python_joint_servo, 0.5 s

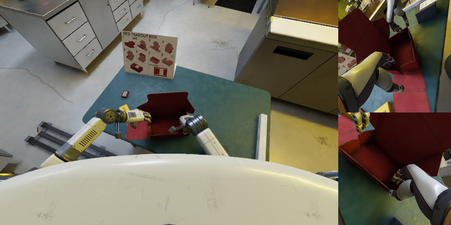R joints -7 11 -30 111 -2 -75 19, 378 -85 856, -19 -4 -98, 95 22 -20, 25, tips 15 27 125, 21 67 126, 4 67 125, -13 68 122, -27 70 109. L joints 1 38 -29 102 65 -52 -50, 409 159 862, 4 -9 -99, -38 92 -10, 76, tips 15 -2 125, 21 -93 126, 4 -92 126, -13 -92 122, -28 -94 107. Torso joints 870. Base. Head 0 62. Camera 115 0 1562, 47 0 -88, 0 -100 0
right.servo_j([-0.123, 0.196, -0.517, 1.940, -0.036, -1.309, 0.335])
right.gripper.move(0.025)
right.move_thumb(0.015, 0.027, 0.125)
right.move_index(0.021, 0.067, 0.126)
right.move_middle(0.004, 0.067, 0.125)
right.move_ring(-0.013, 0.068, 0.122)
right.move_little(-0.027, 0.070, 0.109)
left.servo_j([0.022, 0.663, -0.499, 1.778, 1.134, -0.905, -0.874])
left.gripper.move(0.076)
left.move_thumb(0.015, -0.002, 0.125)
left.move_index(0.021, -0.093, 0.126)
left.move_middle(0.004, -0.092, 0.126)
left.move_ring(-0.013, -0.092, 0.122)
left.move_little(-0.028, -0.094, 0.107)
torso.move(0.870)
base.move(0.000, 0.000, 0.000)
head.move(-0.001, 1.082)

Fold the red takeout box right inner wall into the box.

right.servo_j([-0.080, 0.222, -0.673, 1.674, -0.108, -1.081, 0.552])
right.gripper.move(0.008)
right.move_thumb(0.015, 0.036, 0.125)
right.move_index(0.021, 0.056, 0.126)
right.move_middle(0.004, 0.058, 0.125)
right.move_ring(-0.013, 0.058, 0.122)
right.move_little(-0.027, 0.061, 0.109)
left.servo_j([-0.111, 0.630, -0.429, 1.909, 0.837, -0.834, -0.595])
left.gripper.move(0.096)
left.move_thumb(0.015, 0.010, 0.124)
left.move_index(0.021, -0.103, 0.125)
left.move_middle(0.004, -0.104, 0.125)
left.move_ring(-0.013, -0.104, 0.121)
left.move_little(-0.028, -0.102, 0.103)
